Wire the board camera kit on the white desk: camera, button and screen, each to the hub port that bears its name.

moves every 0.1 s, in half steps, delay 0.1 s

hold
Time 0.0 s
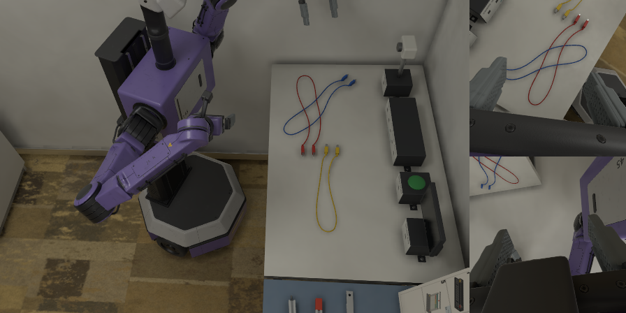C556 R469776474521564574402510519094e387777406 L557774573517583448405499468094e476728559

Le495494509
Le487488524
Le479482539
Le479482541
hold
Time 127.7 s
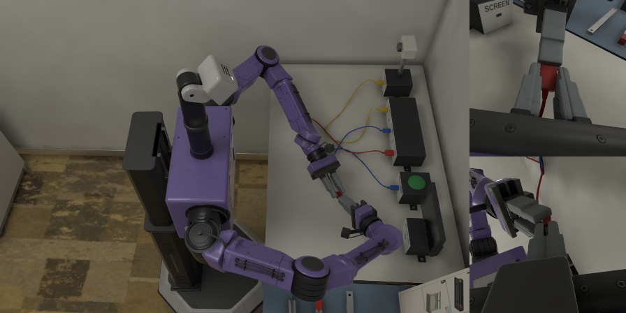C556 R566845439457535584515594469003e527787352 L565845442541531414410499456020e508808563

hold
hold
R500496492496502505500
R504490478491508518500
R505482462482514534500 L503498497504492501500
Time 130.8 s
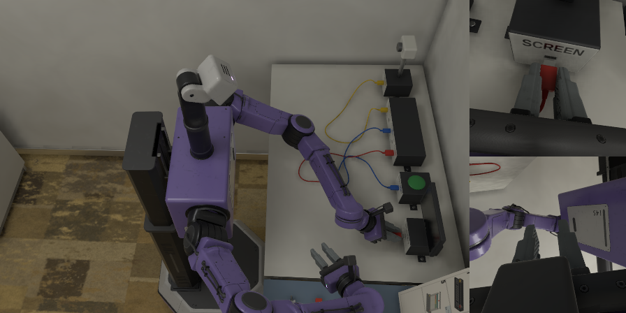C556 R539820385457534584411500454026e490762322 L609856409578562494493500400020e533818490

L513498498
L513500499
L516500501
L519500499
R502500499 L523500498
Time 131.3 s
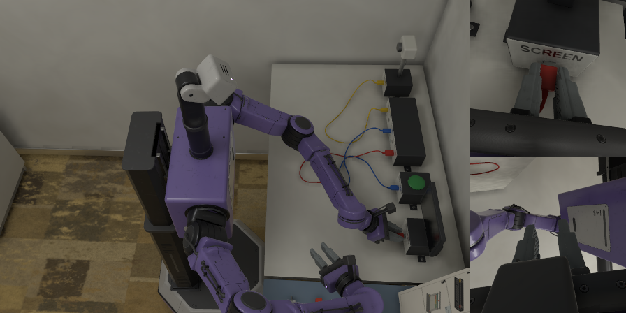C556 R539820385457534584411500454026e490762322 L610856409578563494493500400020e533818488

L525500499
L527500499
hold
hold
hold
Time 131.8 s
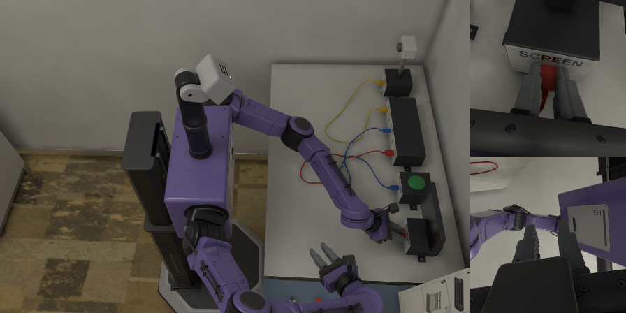C556 R538820385457534584411501454026e490762322 L612856409577563495493500400020e533818487

hold
L510500501
L504500501
L499500502
L496500501
hold
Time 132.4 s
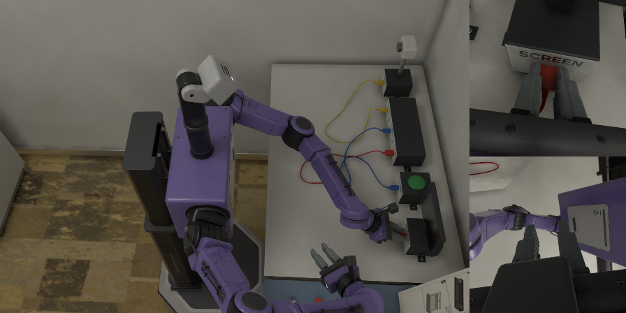C556 R539820384457534584411500454026e490762322 L612856409578562494493500400020e533818488

hold
hold
hold
L498500501500500500515
hold
L498500501
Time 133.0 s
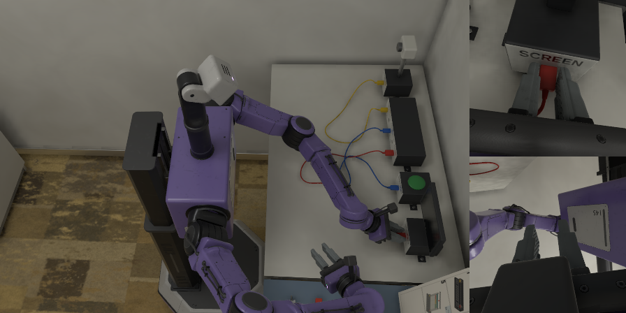C556 R539820385457534584411500454026e490762322 L611856409578562494493500400035e533818488

hold
R500500500500500500540 L490486505
R500500500498500499540 L476456518
R500500500498500499540 L454430539500506500535
R499500502500500500511 L433418566500514500500
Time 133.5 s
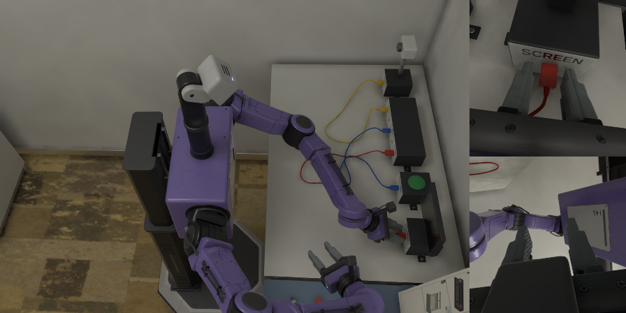C556 R539820384457534584411500454059e490762322 L610854410578562494493500400035e534817490

L418422591500522500500e510478646
L409430609502526501500e493488664
L404440616501528502500e476492666
L403444620502530501500e459490667
L407450615502530501500e447484657
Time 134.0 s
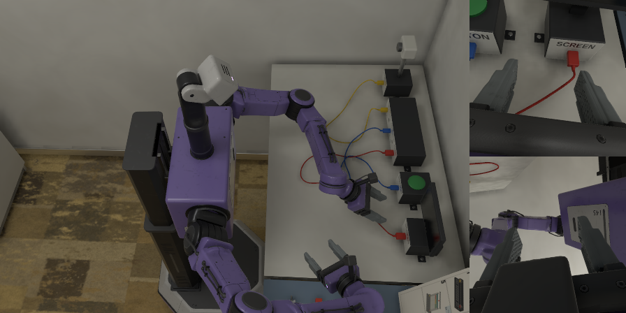C556 R539820385457534584411500454070e490762322 L595839427577561483479500402070e535813518

L414454604500526500500
L428460585500522500500
L443468567501518502500
L462476545501514502500
L478486525
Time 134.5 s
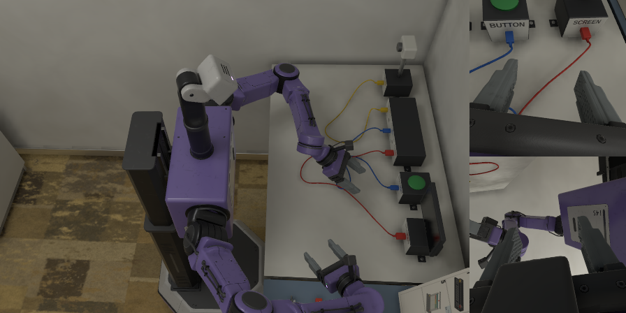C556 R539820385457534584411500454070e490762322 L579830447573561470462500407070e525810544

hold
hold
hold
hold
hold
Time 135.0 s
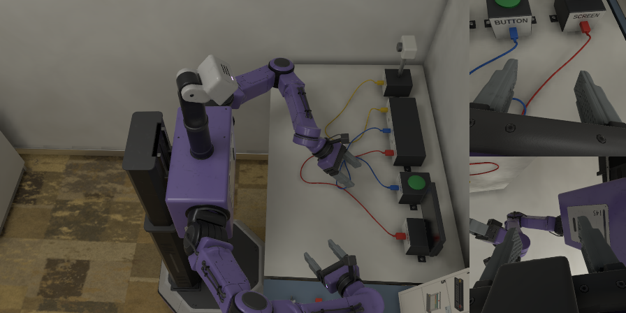C556 R539820385457534584411500454070e490762322 L576829450571562468459500409070e522809549

hold
hold
hold
hold
hold
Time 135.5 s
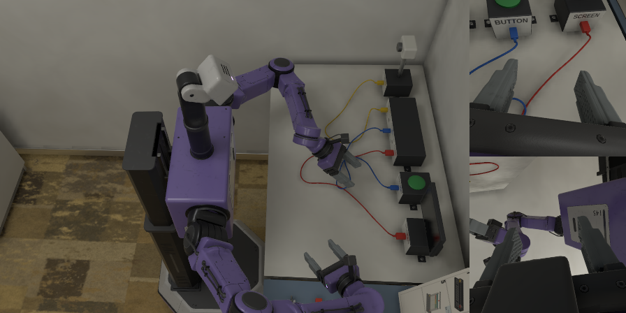C556 R539820385457534584411500454070e490762322 L576829450571562468459500409070e522809549

done
